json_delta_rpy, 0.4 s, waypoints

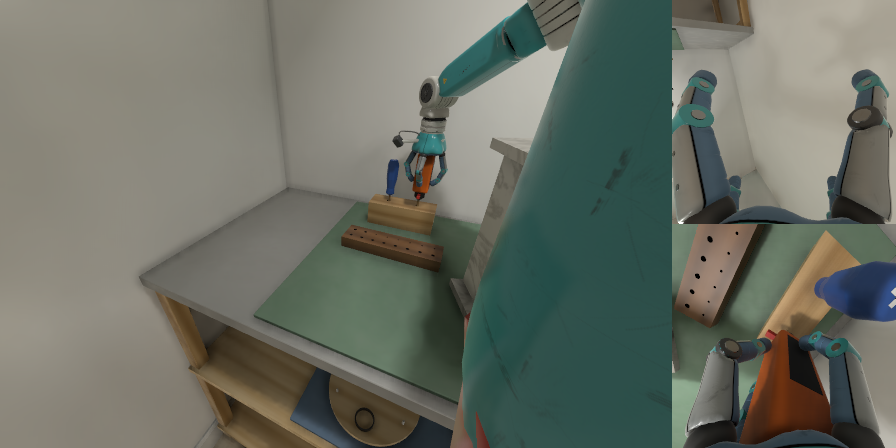R 315 -757 160, 0 -1 -100, -1 -100 1, 44, tips 0 -27 123, 30 0 123, 0 30 123, -26 0 123. L 400 352 232, 74 -67 -2, 49 57 -66, 126, tips 0 86 115, 86 0 115, 0 -86 115, -86 0 115. Base. Head -55 30. Camera 128 -74 403, 50 -71 -50, -82 -58 0

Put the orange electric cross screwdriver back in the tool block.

{"right": {"position": {"x": 0.2, "y": 0.3, "z": -0.8}, "rotation": {"roll": 0.1, "pitch": 0.0, "yaw": 0.0}, "grip": 0.52, "thumb": {"thumb_x": 0.0, "thumb_y": -11.9, "thumb_z": 0.1}, "index": {"index_x": 9.2, "index_y": 0.0, "index_z": 0.1}, "middle": {"middle_x": 0.0, "middle_y": 10.0, "middle_z": 0.0}, "ring": {"ring_x": -14.4, "ring_y": 0.0, "ring_z": 0.0}}, "left": {"position": {"x": 0.2, "y": -0.1, "z": -0.1}, "thumb": {"thumb_x": 0.0, "thumb_y": -0.1, "thumb_z": 0.0}, "index": {"index_x": -0.4, "index_y": 0.0, "index_z": 0.1}, "middle": {"middle_x": 0.0, "middle_y": -0.3, "middle_z": 0.1}, "ring": {"ring_x": 0.0, "ring_y": 0.0, "ring_z": 0.5}}, "base": {"forward": 0.2, "left": 0.0, "turn_left": 0.0}}
